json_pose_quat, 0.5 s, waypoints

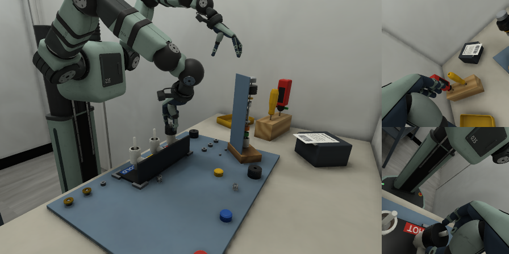R 451 -187 108, 0 1 -100, -72 69 0, 27, tips 12 12 104, 12 67 105, 5 37 62, -8 34 55. L 570 114 319, 0 0 -100, -100 0 0, 81, tips 13 10 103, 18 -89 104, 3 -89 105, -11 -90 102. Base. Camera 691 -817 352, -25 91 -34, 96 27 2
{"right": {"position": [0.451, -0.187, 0.108], "rotation": [0.000, -0.393, 0.920, 0.003], "gripper": 0.027, "thumb": [0.012, 0.012, 0.104], "index": [0.012, 0.067, 0.105], "middle": [0.005, 0.037, 0.062], "ring": [-0.008, 0.034, 0.055]}, "left": {"position": [0.570, 0.114, 0.319], "rotation": [0.000, 0.707, -0.707, -0.001], "gripper": 0.081, "thumb": [0.013, 0.010, 0.103], "index": [0.018, -0.089, 0.104], "middle": [0.003, -0.089, 0.105], "ring": [-0.011, -0.090, 0.102]}, "base": [0.000, 0.000, 0.000]}

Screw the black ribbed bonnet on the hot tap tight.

{"right": {"position": [0.451, -0.187, 0.107], "rotation": [0.000, -0.392, 0.920, 0.002], "gripper": 0.019, "thumb": [0.012, 0.017, 0.104], "index": [0.012, 0.061, 0.105]}, "left": {"position": [0.571, 0.115, 0.318], "rotation": [0.001, 0.707, -0.707, 0.000]}}
